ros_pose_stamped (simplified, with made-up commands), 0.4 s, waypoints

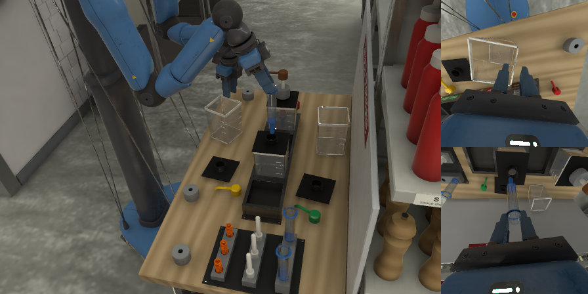R 490 -152 361, 41 9 -91, -23 97 0, 27. L 301 93 169, -8 3 -100, 40 92 0, 26. Base. Camera 656 -1042 920, -26 71 -65, 96 26 -10
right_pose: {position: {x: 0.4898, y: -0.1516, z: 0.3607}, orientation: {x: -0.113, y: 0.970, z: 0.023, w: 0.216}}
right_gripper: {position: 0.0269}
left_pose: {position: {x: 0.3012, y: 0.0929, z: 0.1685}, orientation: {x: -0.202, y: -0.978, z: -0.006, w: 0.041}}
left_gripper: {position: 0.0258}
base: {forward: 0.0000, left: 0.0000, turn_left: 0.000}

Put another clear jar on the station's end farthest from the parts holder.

right_pose: {position: {x: 0.4889, y: -0.1451, z: 0.3468}, orientation: {x: -0.116, y: 0.969, z: 0.025, w: 0.216}}
right_gripper: {position: 0.0130}
left_pose: {position: {x: 0.3020, y: 0.0922, z: 0.1643}, orientation: {x: -0.200, y: -0.979, z: -0.008, w: 0.042}}
base: {forward: 0.0003, left: -0.0001, turn_left: 0.000}
